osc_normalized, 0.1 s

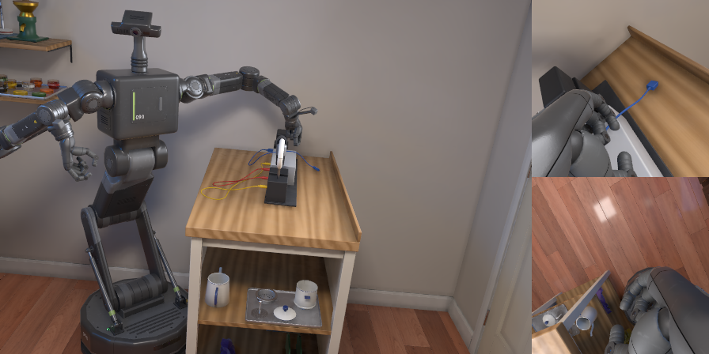R 304 -332 204, 37 79 -49, 0 -53 -85, 11, tips 17 29 107, 18 65 108, 6 44 74, -10 40 66, -22 39 60. L 294 628 151, 18 -1 -98, 57 -81 11, 17, tips 17 -24 106, 17 -69 108, 6 -43 74, -10 -40 66, -22 -39 60. Base. Camera 1787 -994 812, -67 65 -35, 67 74 9

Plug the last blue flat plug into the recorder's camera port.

[0.000, 0.000, 0.000, 0.000, 0.000, 0.000, 0.77, 0.000, 0.000, 0.000, 0.000, 0.000, 0.000, 0.000, 0.000, 0.000, 0.000, 0.000, 0.000, 0.000, 0.000, 0.000, 0.020, 0.161, -0.051, 0.011, 0.030, 0.094, 0.64, 0.000, 0.000, 0.000, 0.000, 0.000, 0.000, 0.000, 0.000, 0.000, 0.000, 0.000, 0.000, 0.000, 0.000, 0.000, 0.000, 0.000, 0.000]
